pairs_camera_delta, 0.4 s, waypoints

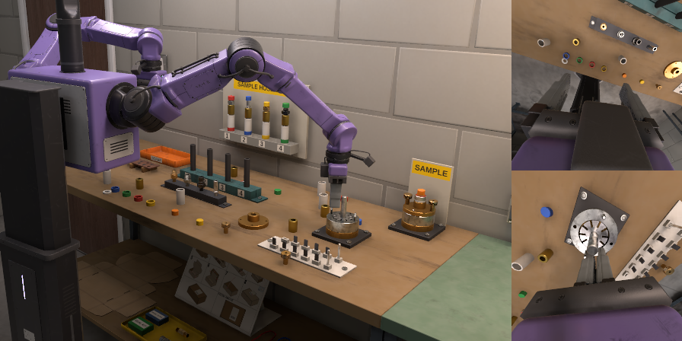R 226 91 1544, -2 95 30, -8 30 -95, 8. L -340 -207 1776, -2 95 30, 85 18 -50, 94. Base. Camera 646, 2 -95 -30

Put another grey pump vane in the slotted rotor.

R: position x=-69 y=-18 z=-48 rotation rx=-0.7 ry=+13.7 rz=+4.4 grip=+6 | L: position x=+0 y=+0 z=+0 rotation rx=+0.0 ry=+0.0 rz=-0.1 | base forward=+0 left=+0 turn_left=+0.0
